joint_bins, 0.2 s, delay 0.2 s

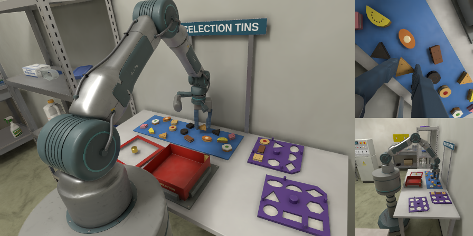R joints 8 54 87 6 41 -34, 639 -62 51, -3 8 -100, -37 93 8, 37. Torso joints 231. Base. Camera -234 -356 611, 80 37 -48, 36 -93 -11

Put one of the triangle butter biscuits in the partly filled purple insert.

143 131 122 126 133 101 96 128 128 128 128
